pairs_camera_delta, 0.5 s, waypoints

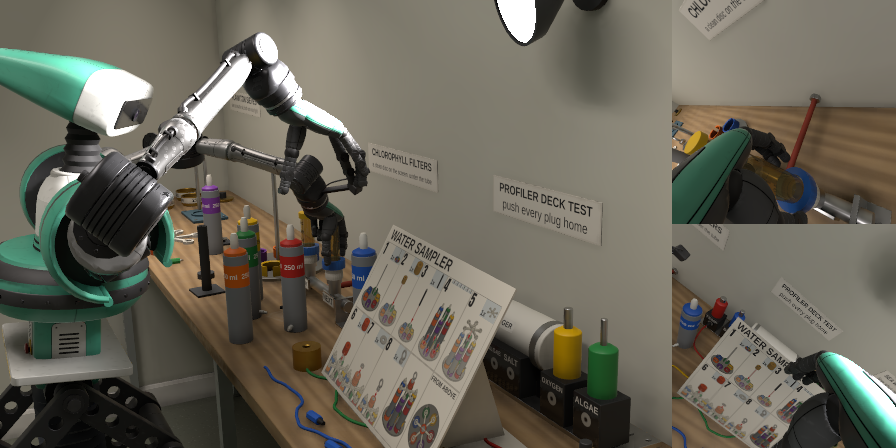R -25 -64 1287, 4 97 23, 91 -13 39, 96, tips 15 -12 123, 21 106 124, 4 106 125, -13 107 122, -28 104 102. L -6 66 1817, 5 97 22, -32 23 -92, 58, tips 15 -10 124, 24 -83 126, 7 -84 125, -10 -40 66, -22 -39 59. Base. Camera 623, -4 -97 -23

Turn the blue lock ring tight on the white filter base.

R: position x=+0 y=+0 z=+1 rotation rx=+0.0 ry=+0.0 rz=+0.0 | L: position x=+0 y=+5 z=-3 rotation rx=-2.8 ry=-60.2 rz=-13.1 thumb thumb_x=+0 thumb_y=+1 thumb_z=+0 index index_x=+0 index_y=+0 index_z=+0 middle middle_x=+0 middle_y=+0 middle_z=+0 ring ring_x=+0 ring_y=+0 ring_z=+0 little little_x=+0 little_y=+0 little_z=+0 | base forward=+0 left=+0 turn_left=+0.0
